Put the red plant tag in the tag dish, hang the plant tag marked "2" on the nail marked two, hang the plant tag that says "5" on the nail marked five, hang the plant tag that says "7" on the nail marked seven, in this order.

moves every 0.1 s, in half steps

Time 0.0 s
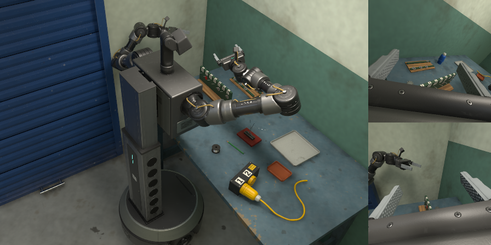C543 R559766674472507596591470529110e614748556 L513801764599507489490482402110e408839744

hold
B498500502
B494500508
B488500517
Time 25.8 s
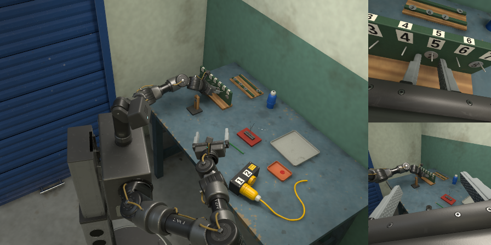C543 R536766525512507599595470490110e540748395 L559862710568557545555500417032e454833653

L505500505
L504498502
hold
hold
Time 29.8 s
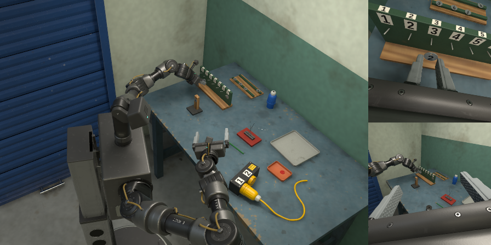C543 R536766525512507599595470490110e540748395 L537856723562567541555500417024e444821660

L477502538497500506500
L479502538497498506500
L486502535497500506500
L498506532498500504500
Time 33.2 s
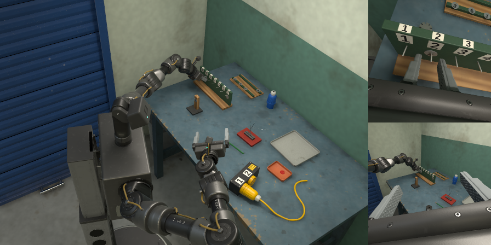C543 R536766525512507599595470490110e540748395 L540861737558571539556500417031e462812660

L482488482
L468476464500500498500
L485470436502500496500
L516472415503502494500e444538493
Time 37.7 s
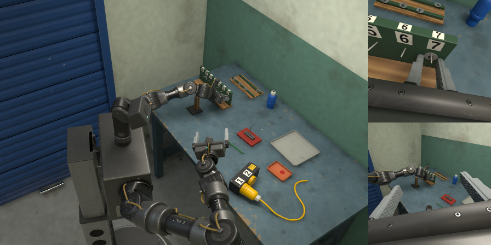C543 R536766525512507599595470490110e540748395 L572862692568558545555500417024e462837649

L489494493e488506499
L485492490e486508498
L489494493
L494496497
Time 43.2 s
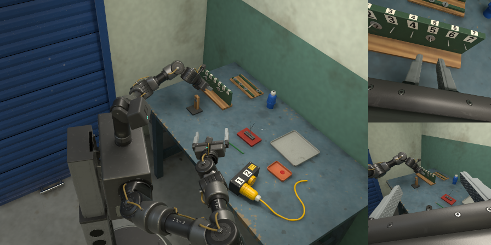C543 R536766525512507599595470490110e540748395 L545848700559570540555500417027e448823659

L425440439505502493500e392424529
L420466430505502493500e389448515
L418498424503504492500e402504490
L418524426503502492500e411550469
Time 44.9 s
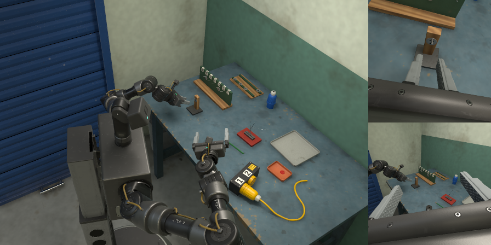C543 R536766525512507599595470490110e540748395 L514854673567560543554500416027e410836646

L537528525
L534522522
L521514513
L507506505
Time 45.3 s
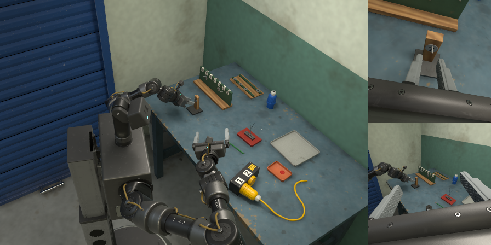C543 R536766525512507599595470490110e540748395 L520858677567560543554500416027e415840646

hold
hold
hold
hold
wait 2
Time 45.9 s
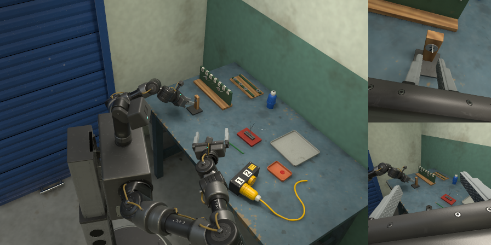C543 R536766525512507599595470490110e540748395 L520858677567560543554500416027e415841645

L507502505500498496500
L515506510503498494500
L521508513
L519506512502500496500
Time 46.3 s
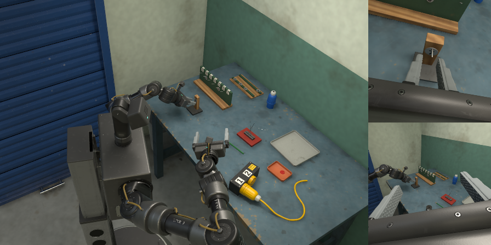C543 R536766525512507599595470490110e540748395 L522859679568558545555500416027e416844643

L515502510
L511502507
hold
L504498502
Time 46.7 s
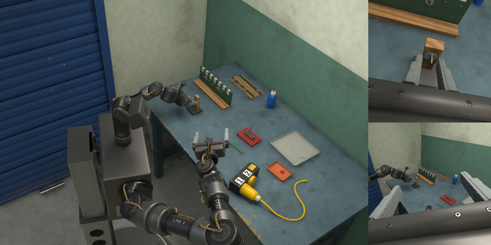C543 R536766525512507599595470490110e540748395 L524860680569557545555500416027e418845643

L502500500
L502500500500500500494
hold
hold
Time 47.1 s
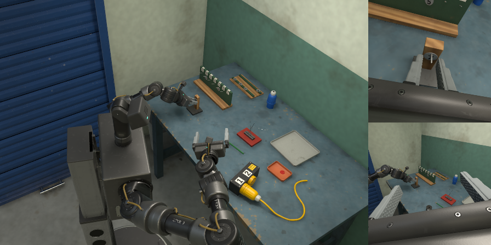C543 R536766525512507599595470490110e540748395 L524860680569557545555500416024e418845643

hold
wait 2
L498498500500500500496
L494496497
L489494493
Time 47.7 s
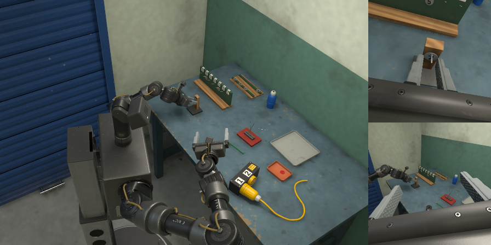C543 R536766525512507599595470490110e540748395 L524859680569557545555500416024e417845643

L485492490
L489494493
hold
L500500498
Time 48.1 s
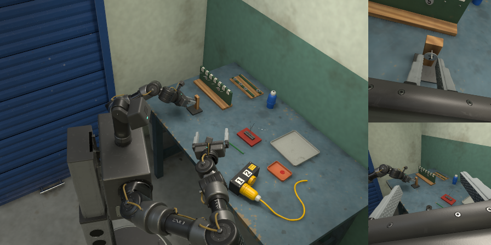C543 R536766525512507599595470490110e540748395 L522858678569557545555500416024e416844643

hold
hold
hold
L492496497
L487492492
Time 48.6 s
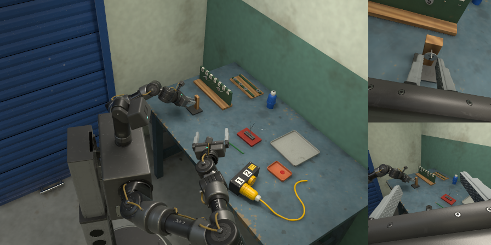C543 R536766525512507599595470490110e540748395 L521858678569557545555500416024e415844643

L479488487
L478484483
L487482488500500502500
L503480492498500502500
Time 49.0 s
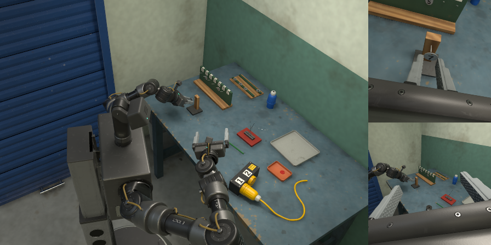C543 R536766525512507599595470490110e540748395 L518855675569557545555500416024e412841644

L512478497498500504500
L516478498498500504500
L520476502498500504500e530462532
L528478505498500504500e536462533
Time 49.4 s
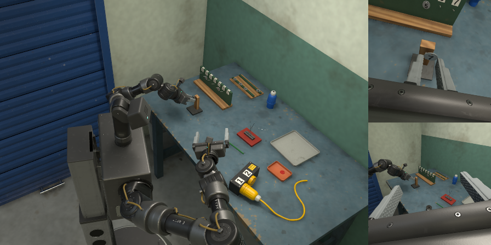C543 R536766525512507599595470490110e540748395 L522851675567560544555500416024e416834650

L533478508498500504500
L537482508498500504500
L537480508498500504500
L539482509498500504500
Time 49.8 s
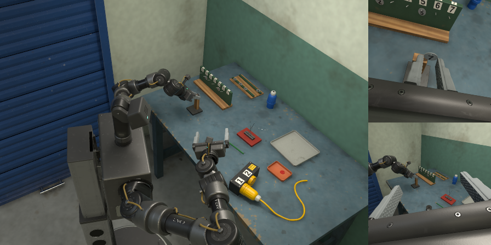C543 R536766525512507599595470490110e540748395 L528848677566562543555500416024e424826657

L543486511498500504500
L547492512495500505500
L551496514
L553498514495500505500
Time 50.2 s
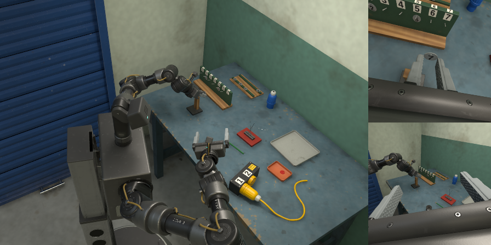C543 R536766525512507599595470490110e540748395 L538846680564565542555500417024e434820660

L561510515495500505500
L567518516495500505500
L573532517497500508500
L574536519497500508500
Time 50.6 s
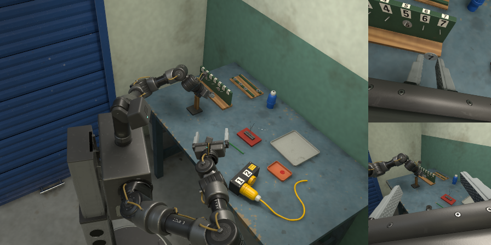C543 R536766525512507599595470490110e540748395 L549849683561569540555500417024e449823659

L573540517497500506500
L566538518496498504500
L554534518498498504500
L542526519
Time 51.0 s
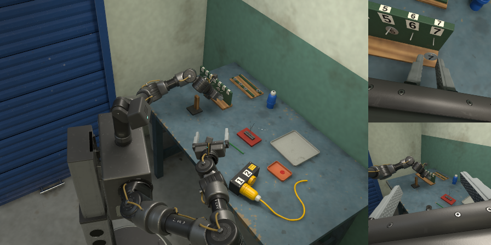C543 R536766525512507599595470490110e540748395 L563857687557572538555500417024e462826655

L525516513
hold
hold
hold
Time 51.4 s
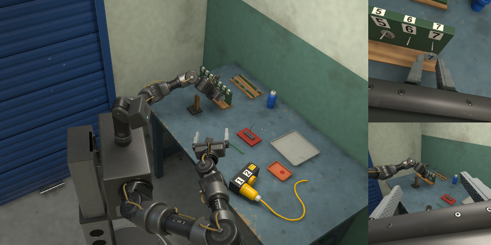C543 R536766525512507599595470490110e540748395 L565858688558572538556500417024e465826654

hold
hold
L504502502
L507504505
L509504505
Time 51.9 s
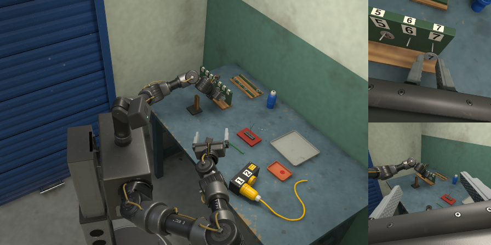C543 R536766525512507599595470490110e540748395 L566859688557572538556500417024e466826654

L509504505
L508504503
L506504503
L504504502
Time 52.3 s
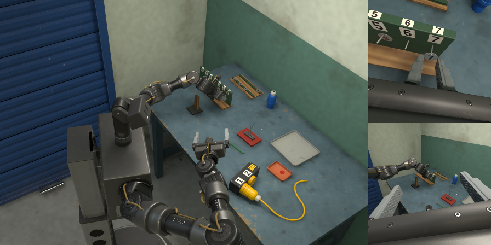C543 R536766525512507599595470490110e540748395 L567859689557572538556500417024e467826654

L505502505e505508495
hold
hold
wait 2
L504502502
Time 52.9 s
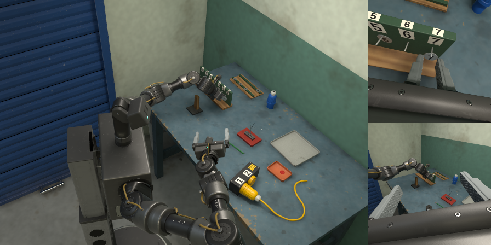C543 R536766525512507599595470490110e540748395 L568860690558572538556500417024e468827653

L507504505
L509506505
L509504505
L508504503
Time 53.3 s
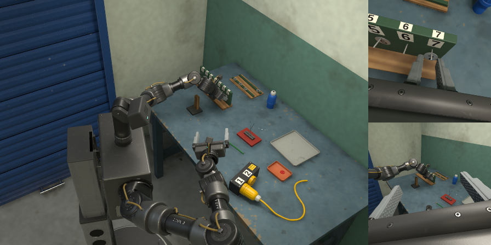C543 R536766525512507599595470490110e540748395 L569861691557572538556500417024e469827652

L504500502500500500510
L502500500500500500507
L500500500
hold
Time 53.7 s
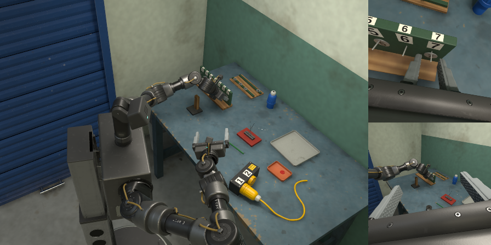C543 R536766525512507599595470490110e540748395 L570861691557572538556500417031e470827652

L496498498
L483488490
L468476482502500498539
L456450481505502493500
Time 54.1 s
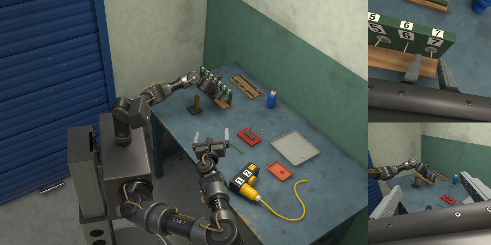C543 R537766525512507599595470490110e540748395 L568859689558572539556500417032e467827653

L453426486507502489500
L458406495510500485500
L466402502510500483500
L475418505510500485500e464480516
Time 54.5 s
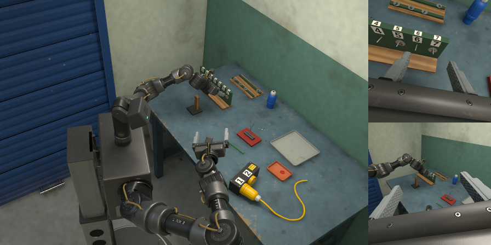C543 R536766525512507599595470490110e540748395 L559843688564564543555500417070e457823658

L481438504507500489500e475486511
L492468501
L498484502500500496500
hold
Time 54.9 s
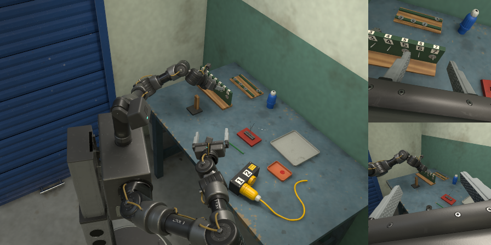C543 R536766525512507599595470490110e540748395 L557835688567559545555500417070e454821659

hold
hold
hold
hold
